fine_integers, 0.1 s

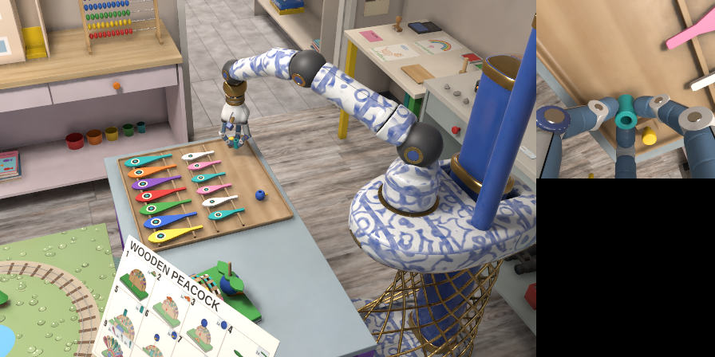R 368 -525 66, -1 0 -100, 51 -86 0, 14, tips 0 -16 146, 14 8 146, -12 7 146. Base. Camera 836 960 1140, -29 -73 -62, -94 35 2
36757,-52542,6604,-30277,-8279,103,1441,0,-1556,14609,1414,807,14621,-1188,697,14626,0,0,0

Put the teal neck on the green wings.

37785,-49951,7170,-29992,-8866,235,37,0,-1045,14375,728,414,14285,-594,374,14331,-1,0,1
